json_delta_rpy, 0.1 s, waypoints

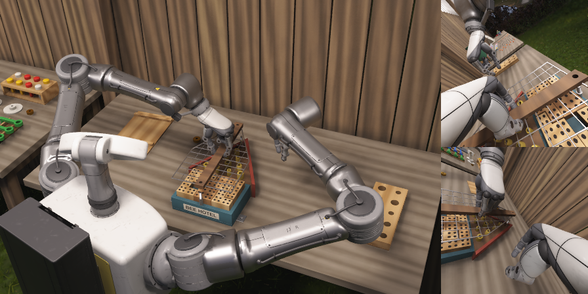R 619 -129 172, 0 0 -100, 59 81 0, 11, tips 15 31 135, 17 70 135, 7 47 80, -11 44 71. L 548 50 139, 0 0 -100, -31 95 0, 12, tips 15 -31 134, 17 -68 135, 7 -49 67, -11 -46 61. Base. Camera -511 -834 1188, 62 51 -60, 61 -79 -4

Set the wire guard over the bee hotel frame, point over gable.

{"right": {"position": {"x": -0.1, "y": 0.6, "z": -0.1}, "grip": 0.11, "thumb": {"thumb_x": 0.5, "thumb_y": 0.5, "thumb_z": -0.8}, "index": {"index_x": -0.2, "index_y": -0.4, "index_z": -0.1}, "middle": {"middle_x": 0.6, "middle_y": -0.2, "middle_z": -0.1}, "ring": {"ring_x": 0.0, "ring_y": 0.0, "ring_z": 0.1}}, "left": {"position": {"x": -2.8, "y": -4.8, "z": -9.0}, "rotation": {"roll": 0.1, "pitch": 0.2, "yaw": -2.0}, "grip": 0.00, "thumb": {"thumb_x": 2.9, "thumb_y": -33.4, "thumb_z": -12.8}, "index": {"index_x": 5.8, "index_y": 32.0, "index_z": -14.9}, "middle": {"middle_x": 0.0, "middle_y": 0.8, "middle_z": 0.6}, "ring": {"ring_x": 0.0, "ring_y": 0.5, "ring_z": -0.1}}, "base": {"forward": -0.3, "left": 0.0, "turn_left": 0.0}}
